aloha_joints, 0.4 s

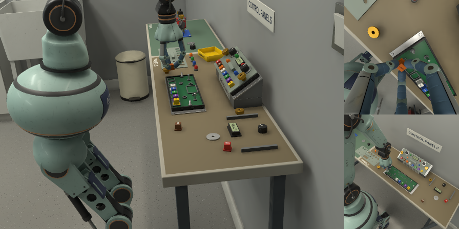R joints -6 12 138 0 23 73, 308 38 65, 1 1 -100, 40 -92 -1, 14, tips 0 -15 146, 13 8 146, -14 9 146. Torso joints 289. Base. Camera 231 -1361 542, 4 90 -43, 99 -8 -7
[-0.110, 0.210, 2.403, -0.007, 0.401, 1.273, 0.10, 0.000, -0.015, 0.146, 0.013, 0.008, 0.146, -0.014, 0.009, 0.146, 0.289, 0.000, 0.000, 0.000]

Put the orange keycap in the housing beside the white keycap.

[0.113, 0.250, 2.421, 0.025, 0.345, 1.179, 0.00, 0.000, -0.010, 0.143, 0.003, 0.004, 0.141, -0.003, 0.004, 0.141, 0.289, 0.000, 0.000, 0.000]
